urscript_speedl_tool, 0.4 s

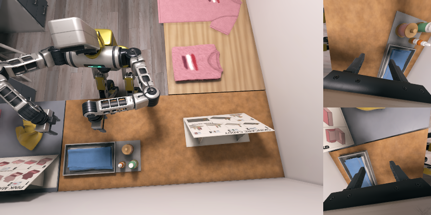R -572 938 129, 1 99 -17, -5 17 98, 70. L -306 938 144, 1 99 -17, 5 -17 -98, 70. Base. Camera 1123, 1 97 25, 100 -1 0

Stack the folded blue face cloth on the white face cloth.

speedl(in_tool([0.003, 0.019, -0.019, -0.04, 0.00, 0.00]), a=5) # right
rq_move(93) # right
speedl(in_tool([0.003, -0.018, -0.019, 0.03, 0.00, 0.00]), a=5) # left
rq_move(94) # left
set_base([0.000, 0.000, 0.000])
